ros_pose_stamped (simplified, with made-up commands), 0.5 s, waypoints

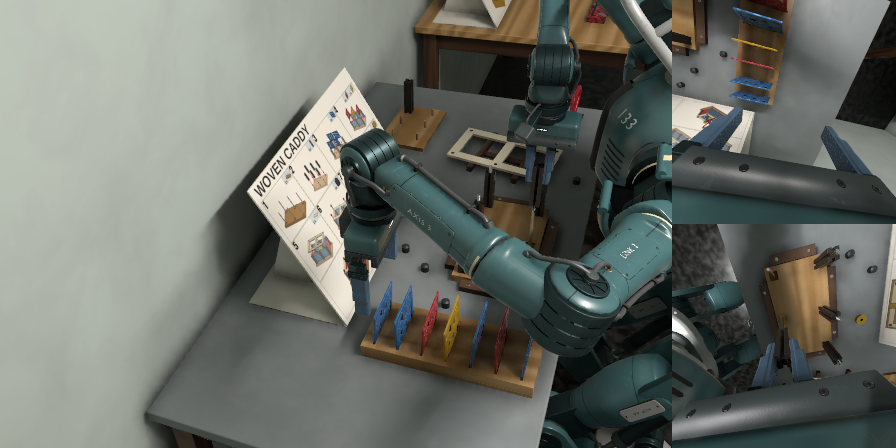R 246 40 179, 0 0 -100, 100 0 0, 18. L 418 399 215, 0 0 -100, 0 100 0, 110. Base. Camera 141 1118 954, 32 -70 -63, -93 -36 -8
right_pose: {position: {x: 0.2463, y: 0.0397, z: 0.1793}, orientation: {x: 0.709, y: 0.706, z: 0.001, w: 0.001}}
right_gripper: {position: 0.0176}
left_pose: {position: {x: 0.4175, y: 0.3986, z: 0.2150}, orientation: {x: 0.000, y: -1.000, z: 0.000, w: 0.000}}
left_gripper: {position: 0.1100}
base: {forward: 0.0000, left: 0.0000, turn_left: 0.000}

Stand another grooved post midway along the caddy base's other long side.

right_pose: {position: {x: 0.2465, y: 0.0395, z: 0.1372}, orientation: {x: 0.708, y: 0.706, z: 0.000, w: 0.001}}
right_gripper: {position: 0.0000}
left_pose: {position: {x: 0.4175, y: 0.3984, z: 0.2150}, orientation: {x: 0.000, y: -1.000, z: 0.000, w: 0.000}}
base: {forward: -0.0001, left: -0.0001, turn_left: 0.000}
